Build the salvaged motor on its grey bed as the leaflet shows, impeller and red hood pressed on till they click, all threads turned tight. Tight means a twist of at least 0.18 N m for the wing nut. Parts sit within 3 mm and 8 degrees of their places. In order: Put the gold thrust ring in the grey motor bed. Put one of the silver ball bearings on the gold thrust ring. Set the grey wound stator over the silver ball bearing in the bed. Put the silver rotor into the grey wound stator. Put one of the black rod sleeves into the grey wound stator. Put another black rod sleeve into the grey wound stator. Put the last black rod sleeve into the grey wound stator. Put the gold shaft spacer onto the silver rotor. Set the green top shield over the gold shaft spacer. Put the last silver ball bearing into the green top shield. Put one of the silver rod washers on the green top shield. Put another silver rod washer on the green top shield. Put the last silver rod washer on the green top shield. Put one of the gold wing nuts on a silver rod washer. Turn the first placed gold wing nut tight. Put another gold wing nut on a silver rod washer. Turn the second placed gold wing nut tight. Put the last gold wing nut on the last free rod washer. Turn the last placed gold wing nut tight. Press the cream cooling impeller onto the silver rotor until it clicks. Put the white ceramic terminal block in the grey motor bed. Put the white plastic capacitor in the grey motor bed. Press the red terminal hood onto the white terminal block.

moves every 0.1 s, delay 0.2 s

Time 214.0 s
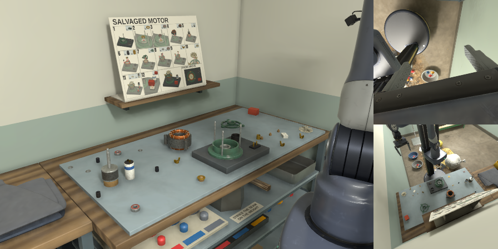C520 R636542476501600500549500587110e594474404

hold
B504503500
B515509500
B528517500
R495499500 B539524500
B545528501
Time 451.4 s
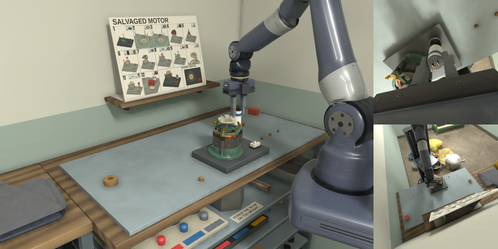C520 R548592527501600501589499545028e584482470

hold
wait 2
R500500500
R499500499
hold
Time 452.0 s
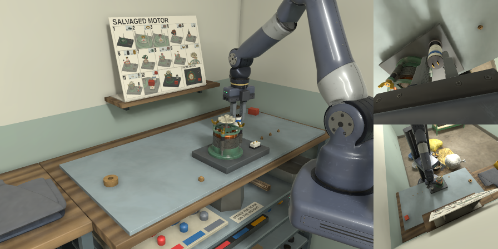C520 R548596526501600501589499545028e583483472

hold
hold
R501505499
R501511499
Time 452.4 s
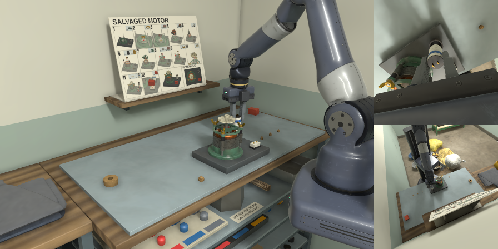C520 R548596526501600501589499545028e582483472

R501512499
R501509499
R501507500
R501507500
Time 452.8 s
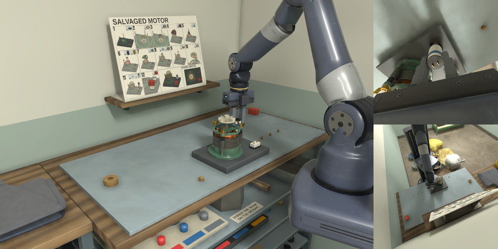C520 R548600526501600501589499545028e581484473

R501511500
R501514499
R501509499500500500500
R501503499
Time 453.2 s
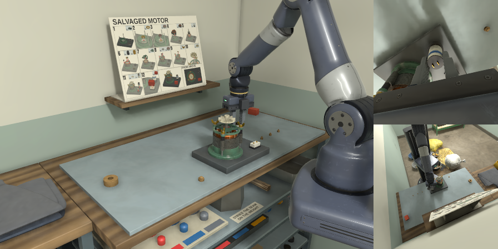C520 R548605526500600501589499545028e580486475

hold
hold
R501500499500500500510
R501500499500500500509
hold
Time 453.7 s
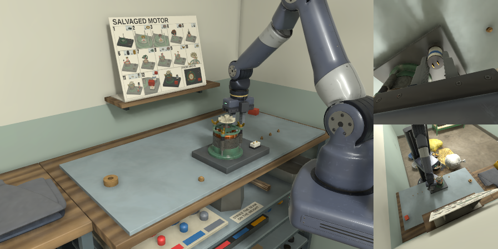C520 R548606526500600501589499545028e579487477

hold
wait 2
R500486500
R500471500
R500461500
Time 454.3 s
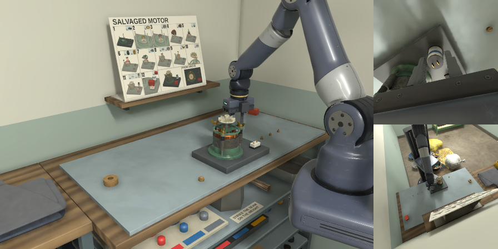C520 R548606526500600501589499545037e579487477

R500457500
R500455499
R500456500
R500466500
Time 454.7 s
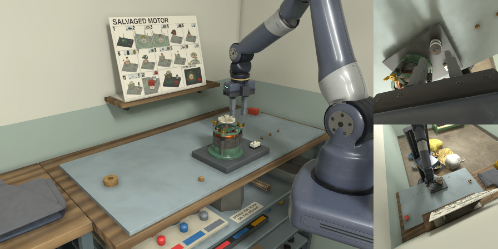C520 R548589526500600502589499545037e584482469

R500478500
R500489500
hold
R501500500
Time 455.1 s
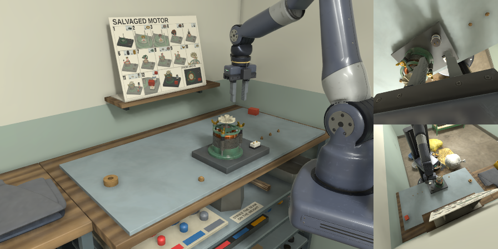C520 R548576526500600502590499545037e588478463

hold
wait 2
B499496500
B495486500
B490472500
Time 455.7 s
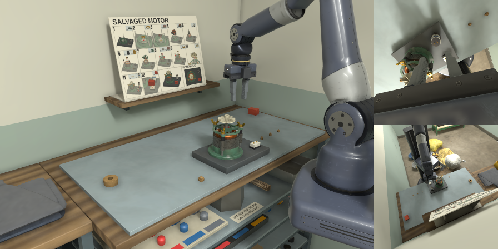C520 R548575526500600501590499545037e588478462

B486459500
B483450500
B482447500
B483448501
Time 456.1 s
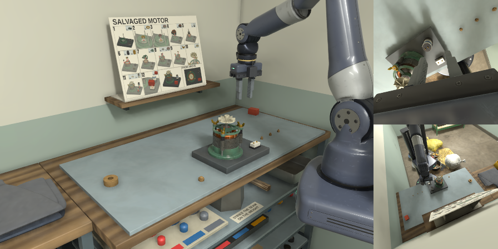C520 R557575533501600502590499545037e597478470

B485456500
B489467500
B494481500
hold
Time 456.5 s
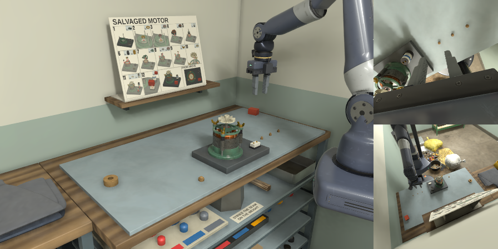C520 R575575549500600501589499545037e614478485

hold
hold
hold
hold
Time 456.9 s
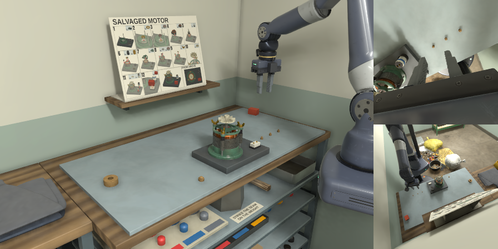C520 R578575552500600501589499545037e618478489

hold
hold
R502505514500498500500
R504510528500496500503
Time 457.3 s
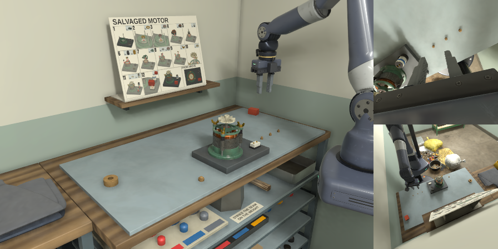C520 R578575552500600501589499545037e618478489

R505516538500495500500
R505519542500495501505
R505521544500495501500
R506521544501494500500
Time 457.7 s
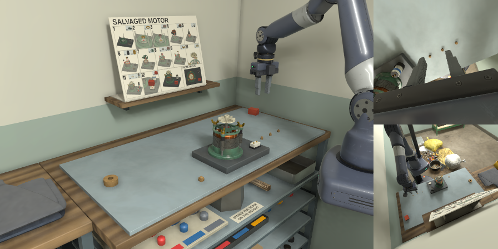C520 R579581565500600501587499550042e615482497

R506522544501494500500
R506522544501494500503
R506521544501494500500
R505521543501494500500
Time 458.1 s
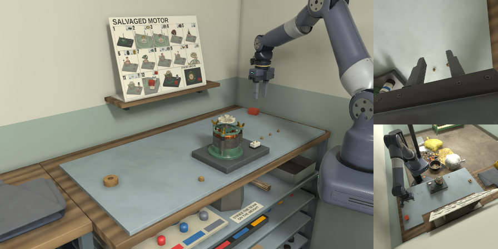C520 R582590584500600501582500557045e612492513

R505521544501494500500
R505521544501494500504
R506521543501494500500
R505521541501495501500
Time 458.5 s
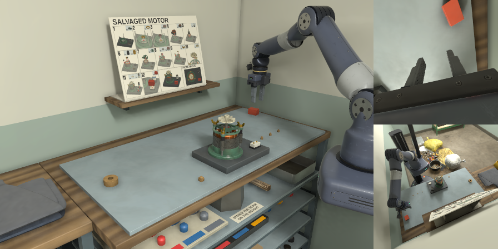C520 R584599604500600501577499564049e611507528

R504519534501496501500
R503516524501497500500
R502509513501498500500
hold
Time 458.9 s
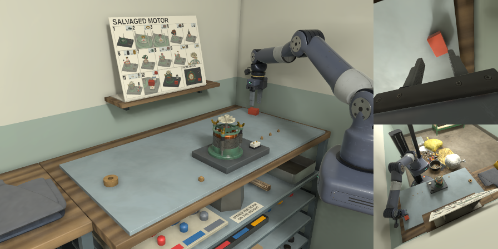C520 R586608620499600501572500570049e611527540

hold
hold
hold
hold
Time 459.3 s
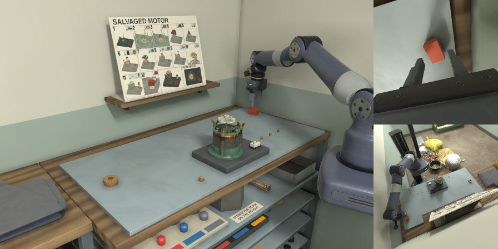C520 R586610622499600502571499571049e611533543

hold
R501499498
hold
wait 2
R498508500500493499500
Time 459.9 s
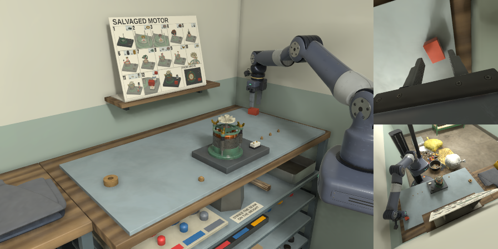C520 R586610622499600502571499571049e611532542

R496517501500487499500
R497520500500490500500
R500517499500496500500
R501510499
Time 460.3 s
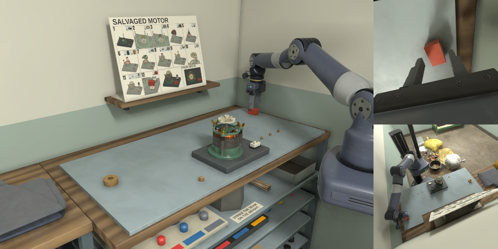C520 R585614622500600501564499577049e610535543

hold
hold
R500499499500500500460
R500499499500500500460
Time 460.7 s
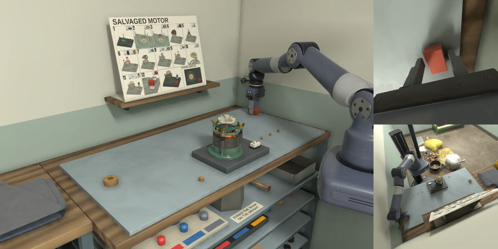C520 R585619623500600501561499579049e610538544

R500499499500500500460
R501499499500500500460
R501499499
hold
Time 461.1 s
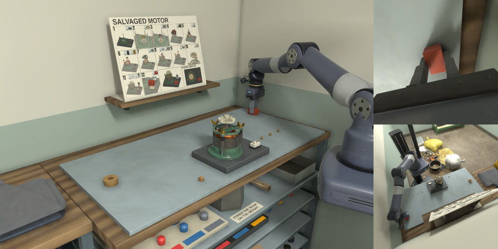C520 R585619623500600501561499579031e609538544

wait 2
R497493485500495501500
R494488469500490501500
R492485456501486500500
R491488450500483499500
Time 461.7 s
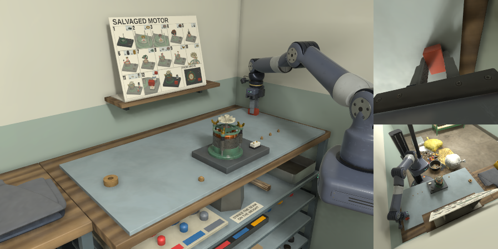C520 R585618621500600501559500581031e610535543

R491489447500482500500
R491491447500482500500
R491491448499482500500
R491491448499482500500
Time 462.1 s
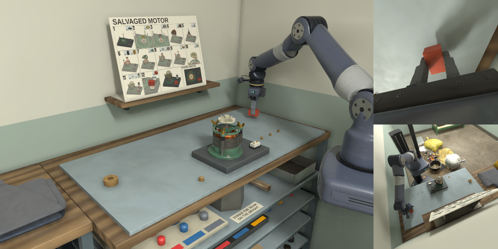C520 R580613600500600502538498593031e608513531

R491490448499483500500
R491490448500483500500
R491491449500483500500
R491491449499482500500
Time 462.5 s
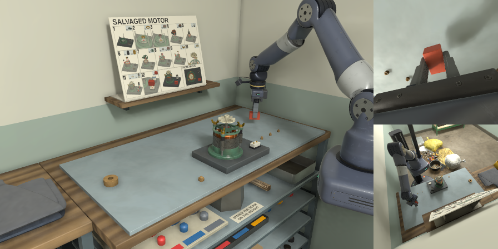C520 R576610578499600501511499599031e607499518

R490490448499482500500
R490490448500482500500
R491491448500482500500
R491491449499482500500
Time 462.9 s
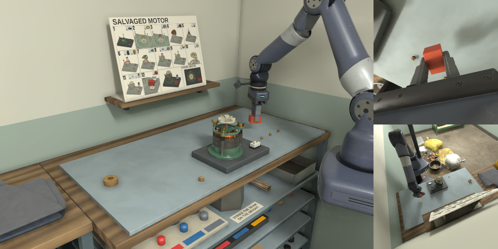C520 R572606556499600501485499599031e606489505

R491491449499483500500
R491491449499483500500
R491491449499482500500
R491492451499483500500
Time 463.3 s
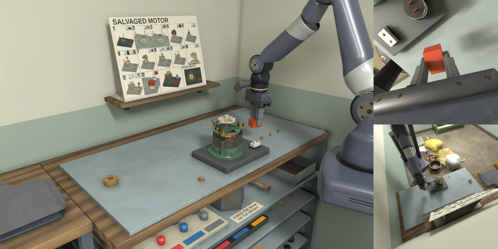C520 R567602533499600501459499591031e607482491

R492499459499486500500
R495505472499490500500
R497505486
hold
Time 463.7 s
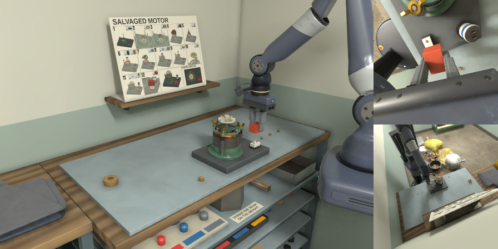C520 R564600513499600501438499578031e609478480

hold
hold
hold
hold
R501500501
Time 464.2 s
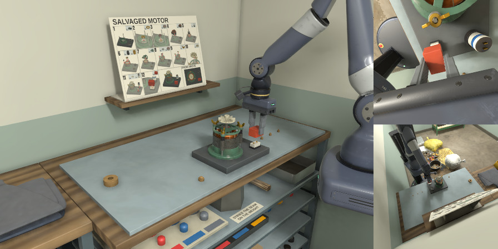C520 R563601509499600500435500576031e608478479

hold
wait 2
R501506501501499502500
R501512501502499503500
R501514501502500503500
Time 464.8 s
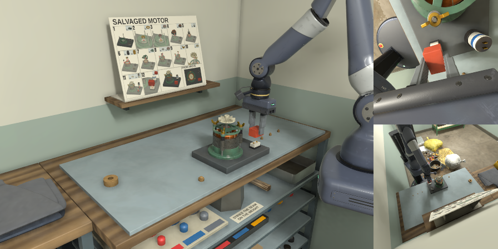C520 R563601509499600500435500576031e608478479

R502513500501500503500
R502512500501500504500
R502511500501500503500
R502509500501500502500
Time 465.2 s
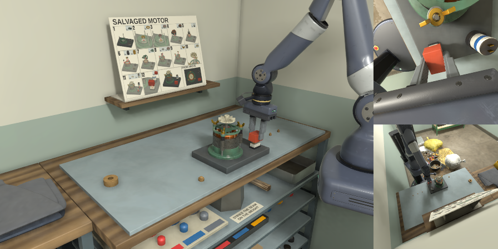C520 R563607510495600502434495575031e606479481

R503507500500500502500
R503505500
R501503500
R498501500
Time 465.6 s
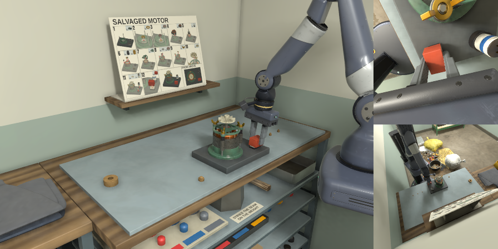C520 R564611510491600503434492575031e604481483

R496500501
R493500501
R493501501
R493501501
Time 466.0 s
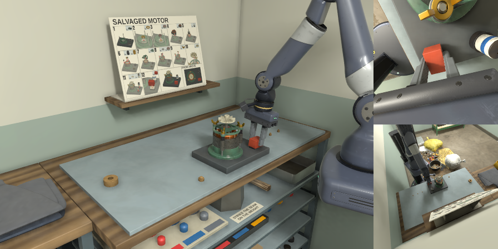C520 R563612510491600503434492575031e603481484

R493501500500500500500
R495502500500501499500
R497503500499501498500
R499503500499500498500
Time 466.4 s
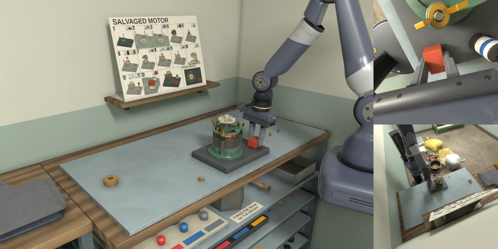C520 R563612510494600502434495575031e602482484

R502503500499500498500
hold
hold
hold
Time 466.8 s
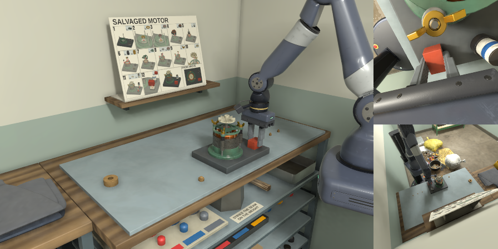C520 R563613510499600501434498575031e600483485

R501504500
R501506500
R501509499
R502511499
hold
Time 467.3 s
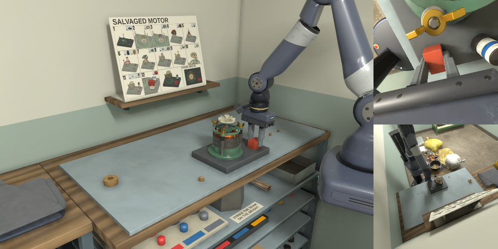C520 R563613510499600501434498575031e600483485

hold
R502508499
R502504499
R502501499
R502499499
R502498499
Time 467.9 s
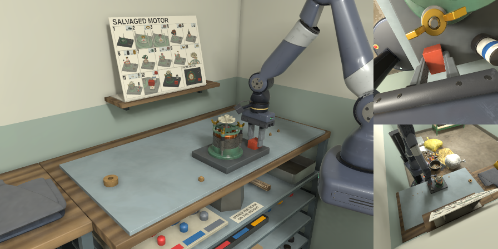C520 R563613510498600501434498575031e600483485

hold
hold
R502499499
R502500500500500500512
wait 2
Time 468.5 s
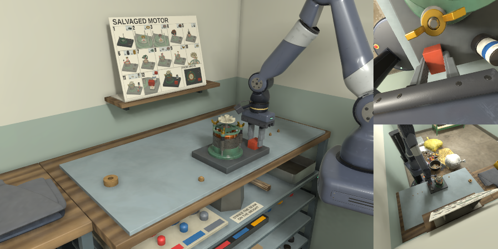C520 R563613510499600501434499575031e600483485

hold
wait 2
R500483500
R500466500
R501454499
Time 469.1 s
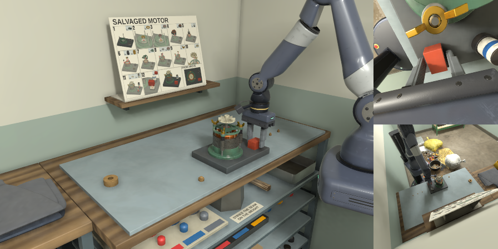C520 R563613510499600501434499575043e600483485

R502449499500500500511
R504446500
R507448500500500500527
R511448500
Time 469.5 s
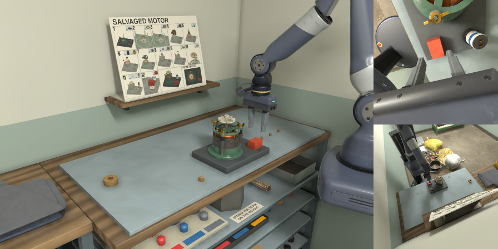C520 R563595509499600501434498575043e613476476

R514450500500500499518
R512458500
R509469500
R505484500499500500500
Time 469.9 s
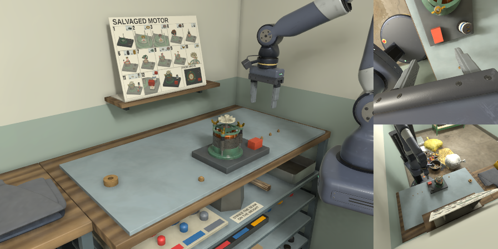C520 R568573509499600502434498575079e628472466

hold
hold
hold
hold
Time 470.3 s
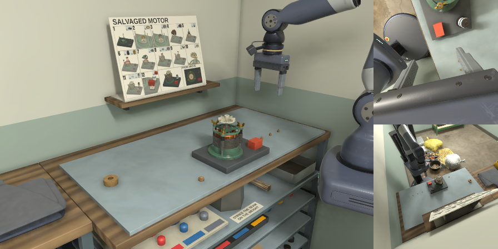C520 R570564509499600501434498575080e633472463

hold
hold
hold
hold
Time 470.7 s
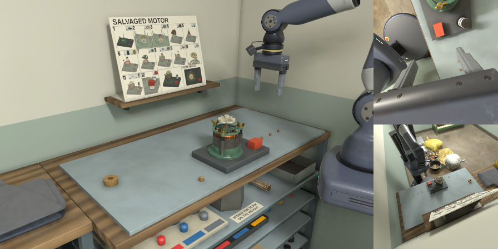C520 R570564509499600501434499575080e632472463

hold
hold
hold
hold
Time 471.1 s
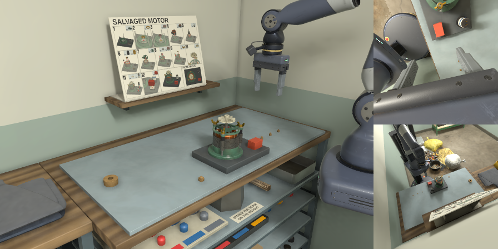C520 R570564509499600501434499575080e632472463

done
